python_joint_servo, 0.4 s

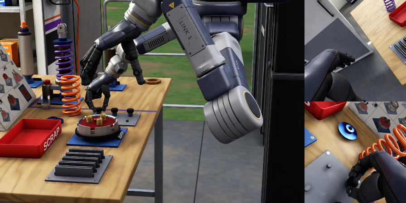R joints 69 76 -113 85 62 -31 22, 528 -330 35, 0 -1 -100, 98 18 -1, 18, tips 15 30 125, 24 62 126, 6 63 126, -10 40 64, -21 39 58. L joints -85 -67 143 127 86 -111 15, 305 369 328, 0 0 -100, -100 0 0, 96, tips 15 12 123, 21 -106 124, 4 -106 125, -13 -107 122, -28 -104 102. Torso joints 564. Base. Camera 61 1433 603, 14 -95 -29, -99 -15 -1
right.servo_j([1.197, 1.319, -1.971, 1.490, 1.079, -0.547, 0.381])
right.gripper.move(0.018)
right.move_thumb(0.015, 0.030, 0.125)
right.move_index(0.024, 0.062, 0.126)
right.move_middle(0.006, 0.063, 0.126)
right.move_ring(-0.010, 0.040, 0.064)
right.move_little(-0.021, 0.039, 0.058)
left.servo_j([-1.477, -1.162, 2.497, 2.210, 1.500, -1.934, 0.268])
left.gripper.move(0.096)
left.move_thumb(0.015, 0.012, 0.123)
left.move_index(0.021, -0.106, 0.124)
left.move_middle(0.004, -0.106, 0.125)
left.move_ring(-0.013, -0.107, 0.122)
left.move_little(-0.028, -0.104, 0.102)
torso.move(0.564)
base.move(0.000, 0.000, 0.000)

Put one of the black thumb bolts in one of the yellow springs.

right.servo_j([1.200, 1.338, -1.961, 1.508, 1.102, -0.560, 0.370])
right.gripper.move(0.003)
right.move_thumb(0.016, 0.042, 0.122)
right.move_index(0.023, 0.054, 0.124)
right.move_middle(0.006, 0.058, 0.124)
right.move_ring(-0.010, 0.040, 0.060)
right.move_little(-0.020, 0.040, 0.055)
